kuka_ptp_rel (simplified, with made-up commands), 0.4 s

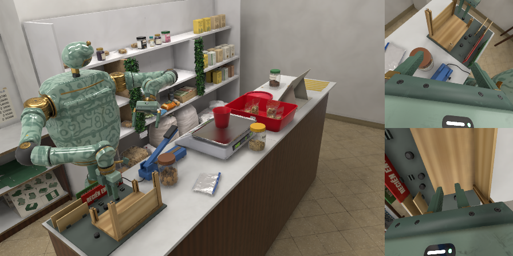R joints 76 41 -81 87 111 -106 -11, 499 -239 143, 1 -1 -100, 100 0 1, 27. L joints 88 57 -81 132 100 -62 31, 388 90 307, 31 -63 -72, -90 -44 0, 110. Torso joints 530. Base. Camera 1421 -817 942, -56 70 -44, 79 61 -5

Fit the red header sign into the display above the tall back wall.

R: PTP_REL {A1 -2.84, A2 9.25, A3 -2.80, A4 22.37, A5 -3.82, A6 2.37, A7 12.57}
L: PTP_REL {A1 0.02, A2 -0.02, A3 -0.01, A4 0.02, A5 -0.03, A6 -0.02, A7 0.06}
